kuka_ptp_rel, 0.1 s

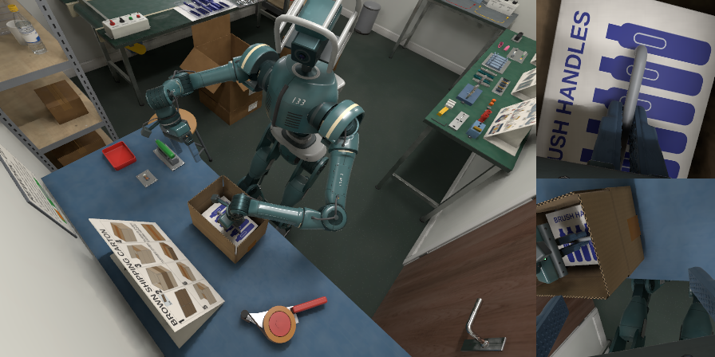R joints 72 33 -50 94 -88 101 52, 482 -105 288, -4 42 -91, 7 -90 -42, 110. L joints 59 36 -70 94 -107 78 -33, 480 110 74, 3 -26 -96, -100 -8 -1, 9. Torso joints 429. Base. Camera 748 452 1019, -46 -33 -82, -71 70 11

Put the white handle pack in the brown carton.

R: PTP_REL {A1 0.00, A2 -0.04, A3 -0.02, A4 -0.09, A5 -0.02, A6 0.00, A7 -0.05}
L: PTP_REL {A1 -0.08, A2 -0.05, A3 -0.04, A4 -0.17, A5 -0.04, A6 -0.11, A7 -0.11}
L: GRIP(48.5)
